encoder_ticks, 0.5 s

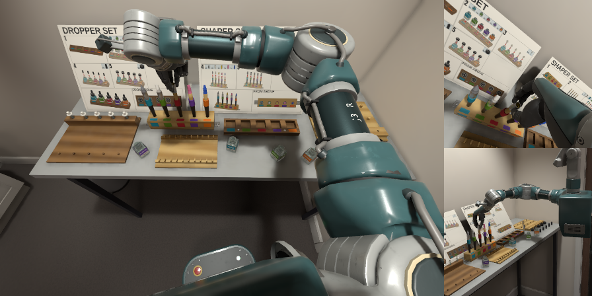R joints 94 20 -88 93 54 -94 92, 613 14 183, 6 1 -100, 93 -35 5, 9, tips 15 36 123, 24 60 125, 6 60 124, -10 43 56, -22 42 51. Torso joints 646. Base. Camera 123 -20 535, 53 -14 -83, -25 -97 0
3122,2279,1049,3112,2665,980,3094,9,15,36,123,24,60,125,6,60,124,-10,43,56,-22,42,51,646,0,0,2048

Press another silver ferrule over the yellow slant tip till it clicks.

3105,2282,1021,3117,2648,1007,3116,0,16,46,120,23,54,123,6,56,123,-10,43,55,-22,42,51,640,0,0,2048
